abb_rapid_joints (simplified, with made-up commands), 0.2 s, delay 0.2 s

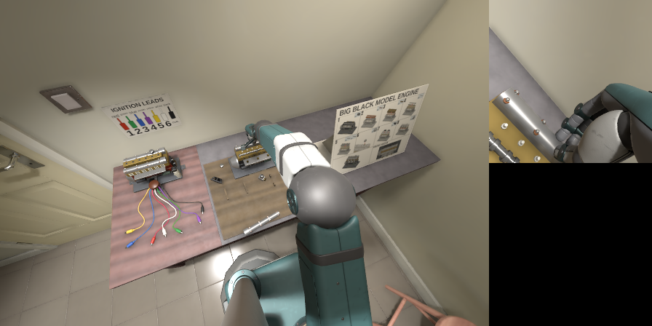R joints -81 50 78 14 -13, 168 695 1054, 14 1 -99, -2 100 1, 3, tips 15 39 123, 24 56 125, 6 57 124. Torso joints 773. Base. Head 71 60. Camera -38 237 1708, 17 47 -87, 94 -33 0
MoveAbsJ [-80.6,49.7,77.8,14.3,-13.5], v10, fine, tool0;
g_MoveTo 2.7;
Set_thumb [15.2,38.6,123.5];
Set_index [23.5,56.0,124.9];
Set_middle [6.3,56.5,124.2];
Set_torso [773.1];
Set_base [0.0,0.0,0.0];
Set_head [70.5,59.9];

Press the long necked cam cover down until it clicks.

MoveAbsJ [-80.6,47.0,77.4,17.7,-13.5], v100, fine, tool0;
g_MoveTo 15.3;
Set_thumb [15.4,31.7,124.2];
Set_index [23.7,61.9,125.4];
Set_middle [6.3,62.1,125.2];
Set_base [-0.1,0.0,0.0];
Set_head [70.4,59.9];
